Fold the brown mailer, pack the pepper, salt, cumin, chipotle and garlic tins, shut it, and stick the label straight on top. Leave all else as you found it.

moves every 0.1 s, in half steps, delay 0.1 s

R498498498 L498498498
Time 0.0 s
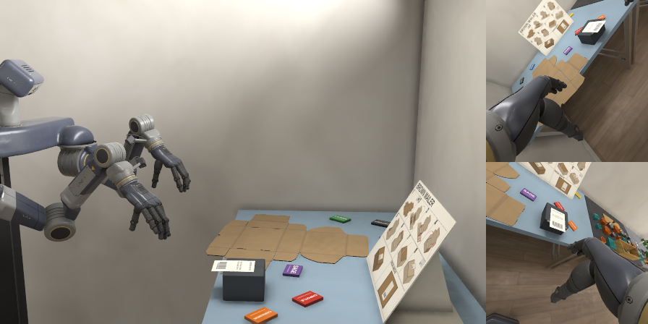C512 R432617597500600500588500452096t515488623i521606624m504606625r487607622l472604602e358620629 L434608686500600500412500548096t515512623i521394624m504394625r487393622l472396602e385617739

hold
R499494496500500498500
R501486492501502494500e507500493
R504474485503504491500e514500485
R505466481502504487500e519500479
R508458476504504485500e522500474
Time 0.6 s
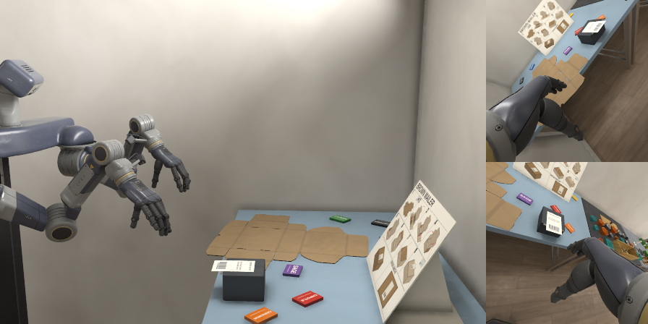C512 R433612594506600500586495450096t515488623i521606624m504606625r487607622l472604602e361620626 L434608686500600500412500548096t515512623i521394624m504394625r487393622l472396602e385617739

R508450474503504481500e525500467
R507442470503506479500e528500461
R507438468500506478500e531498454
R504432465500504476500e533498446
R500428465498502474500e532498440
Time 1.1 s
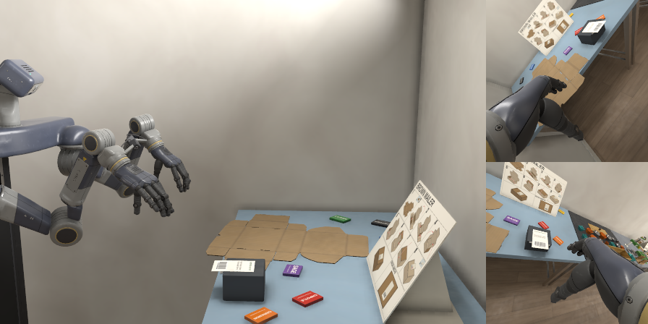C512 R436596586526597501582479446096t515488623i521606624m504606625r487607622l472604602e369620614 L434608686500600500412500548096t515512623i521394624m504394625r487393622l472396602e385617739

R494428466496502474500e531498432
R491430471494500475500e529498424
R487434474492498477500e526496416
R484442476486496480500e521494411
R482452477481492485500e514494406
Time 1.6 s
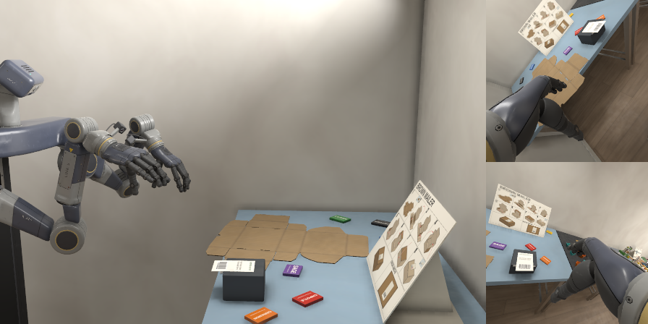C512 R435578578546588493575457450096t515488623i521606624m504606625r487607622l472604602e376619592 L434608686500600500412500548096t515512623i521394624m504394625r487393622l472396602e385617739

R482466477478486490500e507492401
R483478474471482497500e500492396
R483490471466482504500e492490394
R483496462463480506500e484486393
R482500456463482508500e474488395
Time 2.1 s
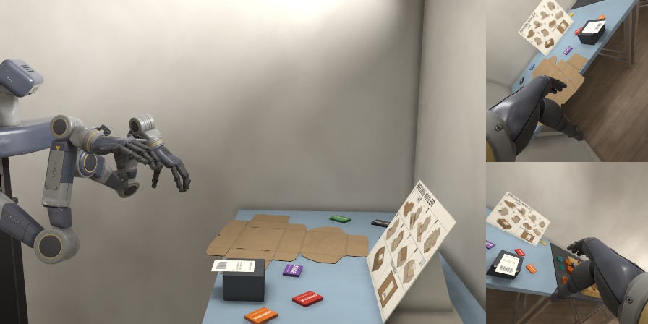C512 R432572570550583476580445477096t515488623i521606624m504606625r487607622l472604602e375616564 L434608686500600500412500548096t515512623i521394624m504394625r487393622l472396602e385617739

R480504455468486505500e464486397
R480506455474492502500e454488398
R478512455482500499500e445488404
R477520459491504495500e436488410 L496498501
R475530464497506494500e429490417
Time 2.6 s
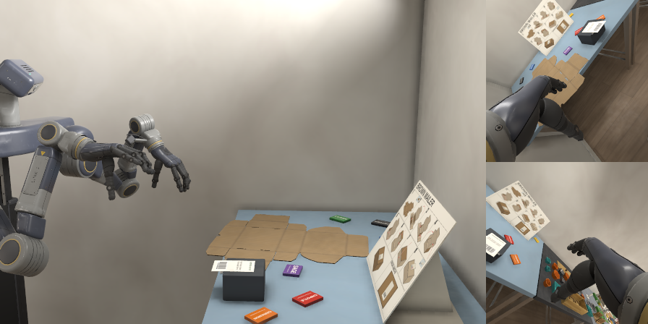C512 R427575557550577460582443493096t515488623i521606624m504606625r487607622l472604602e361613537 L434608686500600500412500548096t515512623i521394624m504394625r487393622l472396602e385617739

R476538466503508495500e424490424
R474546468506508497500e419488433
R471554471508508501500e419490441
R467562473513506502500e414490450
R463566476515506505500e416490458
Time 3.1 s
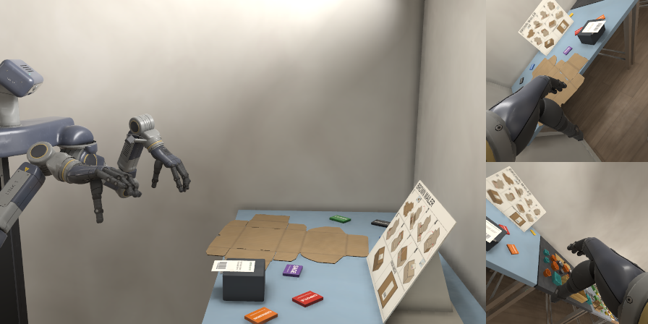C512 R419589549548579461580443484096t515488623i521606624m504606625r487607622l472604602e339610520 L434608686500600500412500548096t515512623i521394624m504394625r487393622l472396602e385617739

R459568477515508507500e419490465
R460568479515508507500e422490473
R458566483518508509500e428490480
R457562485518508509500e433492487
R458556489518508509500e437490489
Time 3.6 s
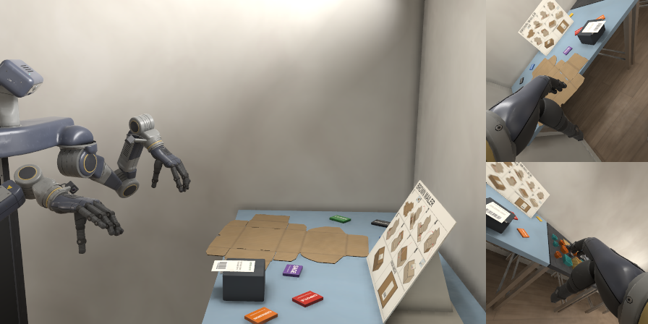C512 R408608544539587471582452469096t515488623i521606624m504606625r487607622l472604602e318607513 L434608686500600500412500548096t515512623i521394624m504394625r487393622l472396602e385617739

R460552493518508509500e446490493
R462544494515508507500e453492496
R467538496513506506500e457494499
R473530497511506506500e467494498
R477522498509506505500e478496500
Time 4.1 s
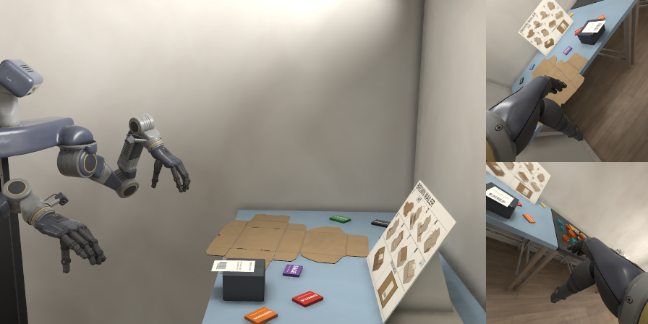C512 R399621543532593481583463458096t515488623i521606624m504606625r487607622l472604602e305605512 L434608686500600500412500548096t515512623i521394624m504394625r487393622l472396602e385617739

R484516499507504503500e484498501
R490508500504502501500e490498500
hold
hold
hold
hold
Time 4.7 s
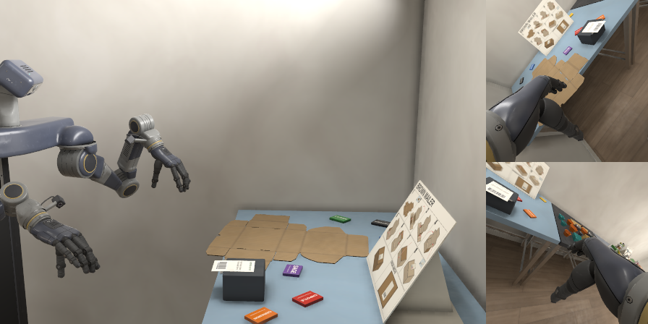C512 R397623543530594483582466455096t515488623i521606624m504606625r487607622l472604602e303605512 L434608686500600500412500548096t515512623i521394624m504394625r487393622l472396602e385617739

hold
hold
R496498501
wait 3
L494538491504490497500t500497501i500501500m500501500r500502500l500501501e468514503
L489580482506480497500t500490503i500505502m500503501r500505500l500503502e446542493
L486594480506476497500t500498501i500504501m500501500e447564475
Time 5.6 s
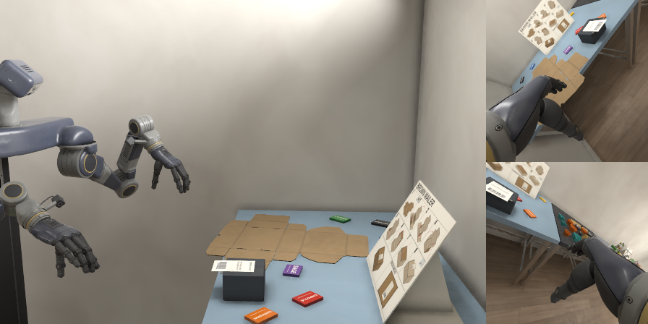C512 R397623543530594483582466455096t515488623i521606624m504606625r487607622l472604602e302605512 L434614684500600502410500543096t515510624i521396625m504394625r487395622l472396603e379621739

R498500500 L486592478505476495500t500488502i500509502m500505500r500504500l500503502e453572461
L486592478505476495500t500500499i500502500m500502500e447572454
L486588480505476495500m500504500e440568447
L489574482505480491500t500494501i500503500m500502500r500501500e433562441
L489560482502484489500t500501500i500499500e425558432
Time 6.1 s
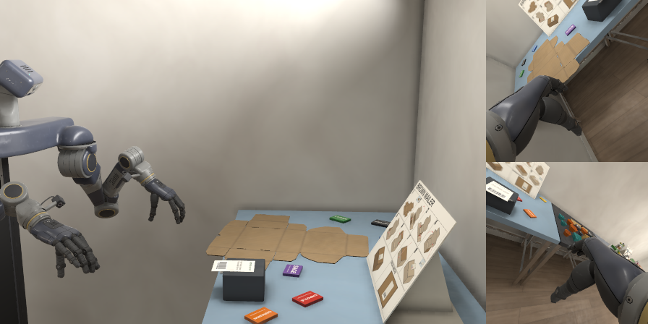C512 R397623543530594483582466455096t515488623i521606624m504606625r487607622l472604602e303605512 L430639679503600507402502522090t515505624i521401626m504399626r488400622l472400605e363640726

L491548481500484486500t500496501i500503501m500501500e420536447
L493538481499486482500t500505499i500499500e423500487
L491536481497488482500t500495501i500504500m500503500e433470524
L488538480495488481500t500502500i500498500m500501500e446452542
L488542478494486479500t500495501i500501500m500502500e459450544
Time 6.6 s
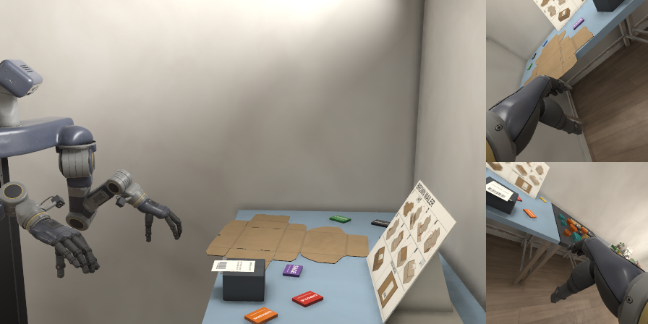C512 R396623543530594484582466455096t515488623i521606624m504606625r487607622l472604602e303605512 L429651673517598506402517508083t515501626i521405626m504402626r488400622l472400605e344639724

L487546474494484477500t500505498i500497499m500499500e466464524
L487550472494484475500e459486495
L487550470493484473500
L484550468493484473500m500499500
L487542472496486474500t500501500
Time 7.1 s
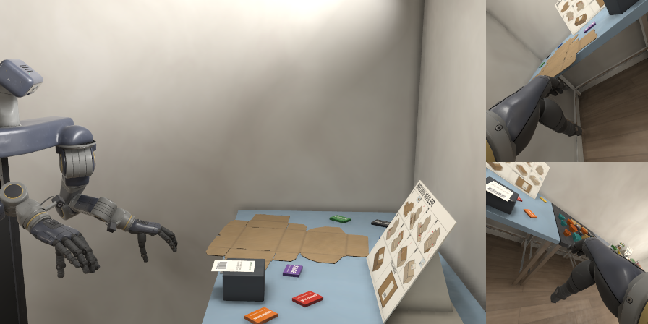C512 R397623543530594484582466455096t515488623i521606624m504606625r487607622l472604602e303605512 L427664666539592505408539492089t515505624i521401625m504401626r488400622l472400605e335635724

L493522485497492484500
L497506496
hold
hold
hold
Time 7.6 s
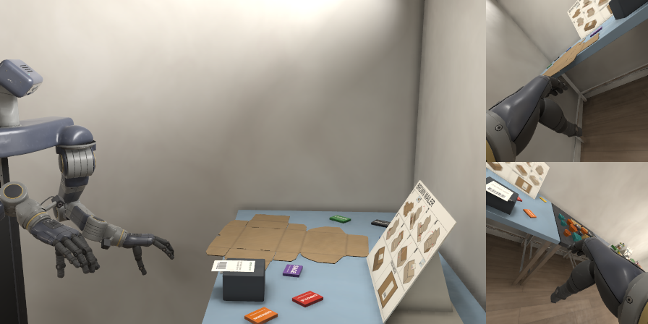C512 R397623543530594484582466455096t515488623i521606624m504606625r487607622l472604602e303605512 L426668663547588506413547487090t515506624i521401625m504401626r488400622l472400605e334636722

hold
L498498502
hold
L498498502
L498498502
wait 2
Re504530510
Re512570524
Re519590537
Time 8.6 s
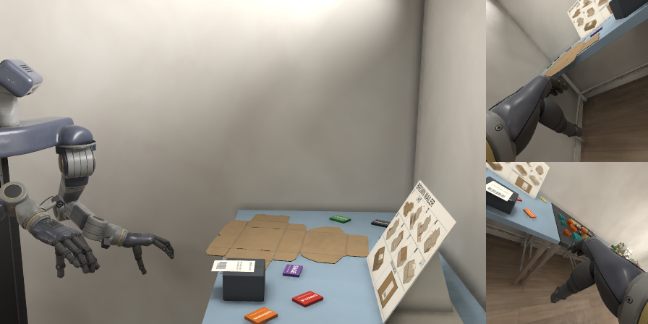C512 R397623543530594484582466455096t515488623i521606624m504606625r487607622l472604602e304612515 L426668663547588506413547487090t515506624i521401625m504401626r488400622l472400605e334636723

Re522590545
Re525586550
R498498502e526580556
Re529570560
Re529564560
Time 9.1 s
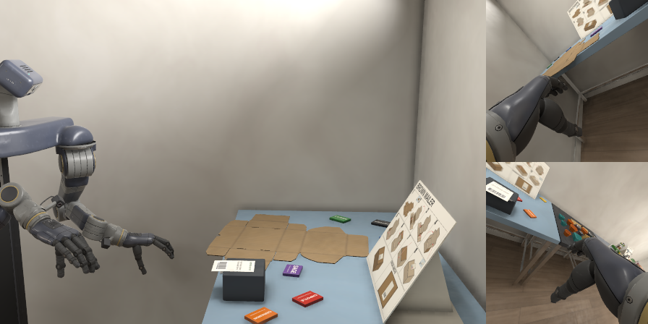C512 R397623543530594484582466455096t515488623i521606624m504606625r487607622l472604602e311634529 L426668663547588506413547487090t515506624i521401625m504401626r488400622l472400605e334636723

Re531558562
Re531550562
Re529542562
Re529536560
Re528530556
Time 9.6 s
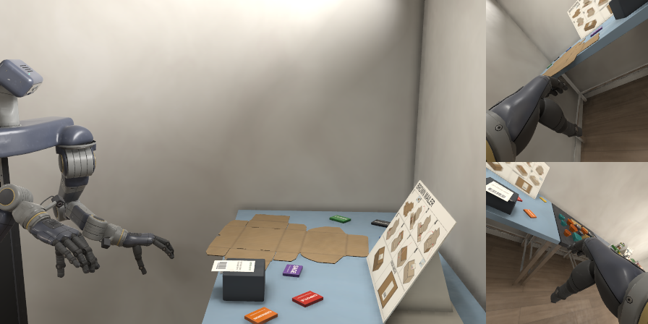C512 R397623543530594484582466455096t515488623i521606624m504606625r487607622l472604602e319647546 L426668663547588506413547487090t515506624i521401625m504401626r488400622l472400605e334636723

Re526524554
Re525520550
Re525516549
Re522514545
R498500500e516510536
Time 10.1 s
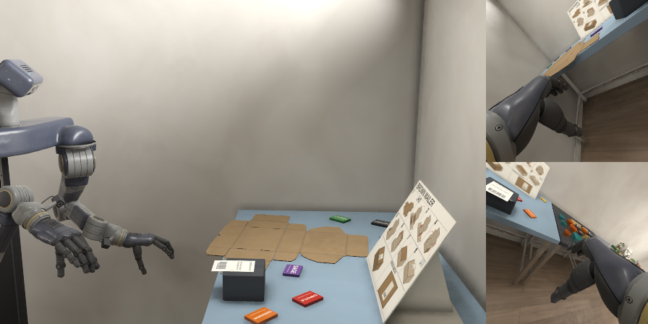C512 R397623543530594484582466455096t515488623i521606624m504606625r487607622l472604602e326653559 L426668663547588506413547487090t515506624i521401625m504401626r488400622l472400605e334636723

Re509504519
hold
hold
hold
B502503503
